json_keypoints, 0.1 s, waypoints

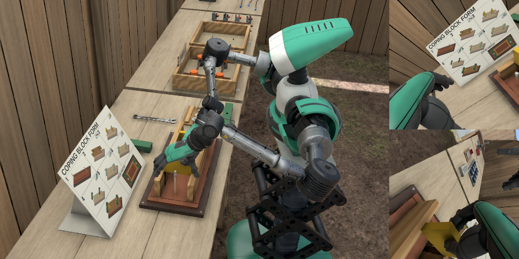R 464 170 166, 48 -9 -87, 20 98 0, 13, tips 16 30 125, 25 59 125, 7 58 126, -10 43 56, -22 42 51. L 497 374 281, 0 0 -100, -97 25 0, 96, tips 15 12 123, 21 -106 124, 4 -106 125, -13 -107 122, -28 -104 102. Base. Camera 526 1413 1148, -6 -82 -56, -100 6 3
{"right": {"points": [407.1, 181.2, 271.4, 460.8, 153.8, 166.4, 467.4, 186.0, 166.5], "thumb": [15.8, 30.3, 124.6], "index": [24.6, 58.6, 125.1], "middle": [7.1, 57.6, 125.5], "ring": [-9.8, 42.9, 55.7], "little": [-21.8, 41.8, 50.6]}, "left": {"points": [497.0, 373.8, 401.4, 440.6, 388.2, 281.5, 552.9, 358.9, 281.3], "thumb": [15.1, 12.0, 123.1], "index": [21.1, -105.7, 124.2], "middle": [4.0, -106.2, 125.3], "ring": [-12.5, -106.9, 121.5], "little": [-28.1, -104.4, 102.2]}, "base": [0.0, 0.0, 0.000]}

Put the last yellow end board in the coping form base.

{"right": {"points": [406.9, 181.7, 258.3, 462.2, 159.8, 153.5, 466.4, 180.3, 153.6], "thumb": [15.9, 48.7, 118.4], "index": [23.4, 52.6, 123.1], "middle": [5.8, 46.6, 120.3], "ring": [-9.9, 43.2, 55.6], "little": [-21.4, 41.4, 50.8]}, "left": {"points": [496.9, 372.9, 401.1, 440.3, 386.9, 281.3, 552.9, 358.8, 281.0]}, "base": [-0.1, 0.1, 0.000]}
